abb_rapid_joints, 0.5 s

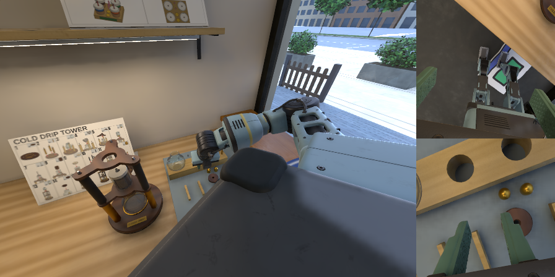R joints 88 74 -100 120 -128 72 -88, 410 -412 112, 29 -22 -93, -59 -81 0, 36. L joints 119 37 -64 114 119 -115 87, 328 159 468, 0 0 -100, 0 -100 0, 110. Torso joints 498. Base. Head -50 38. Camera 94 -66 636, 51 -60 -62, -77 -64 0
T_ROB_R: MoveAbsJ [88.5,74.1,-99.7,119.8,-127.6,71.7,-88.3], vmax, fine, tool0;
T_ROB_R: g_MoveTo 36.1;
T_ROB_L: MoveAbsJ [118.6,36.8,-64.3,114.2,119.0,-115.1,87.1], vmax, fine, tool0;
T_ROB_L: g_MoveTo 110.0;
Set_torso [498.3];
Set_base [0.0,0.0,0.0];
Set_head [-50.1,38.0];

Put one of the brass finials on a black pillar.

T_ROB_R: MoveAbsJ [86.8,76.4,-106.2,116.6,-133.2,63.4,-86.8], vmax, fine, tool0;
T_ROB_L: MoveAbsJ [119.1,36.7,-64.1,114.2,119.3,-115.3,87.3], vmax, fine, tool0;
Set_torso [496.7];
Set_head [-50.1,37.9];
